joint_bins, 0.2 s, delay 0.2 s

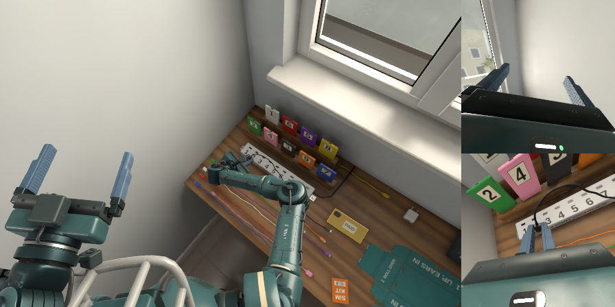R joints 71 25 -99 81 30 -93 -50, 577 -228 108, 47 -59 -66, -85 -50 -15, 15. L joints 148 17 -63 98 -110 100 -122, 322 -1 802, 97 -20 -11, 22 95 21, 110. Torso joints 489. Base. Camera 120 -249 1142, 43 8 -90, -13 -98 -15

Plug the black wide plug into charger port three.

126 131 120 120 119 139 121 1 128 128 128 128 128 128 128 255 128 128 128 128
